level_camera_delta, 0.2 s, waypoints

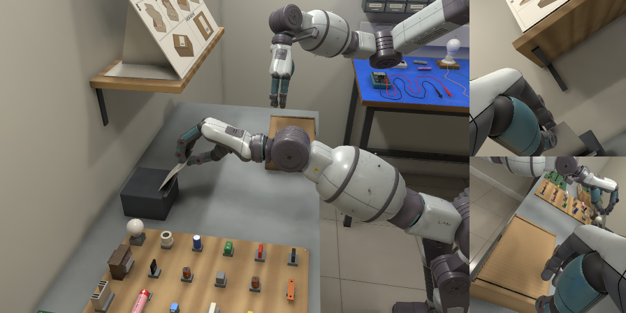R 147 532 1148, 1 100 0, -29 1 -96, 26, tips 22 35 153, 30 81 154, 6 81 154. L -116 506 776, -73 67 14, 66 74 -13, 0, tips 21 -47 152, 29 -64 154, 6 -65 154. Base. Camera 1467, -1 55 84, 100 1 0

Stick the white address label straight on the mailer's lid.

R501501500500499500501t500500500i500500500m500500500 L530480510500500500500t501494498i500504498m500502499 B500501500
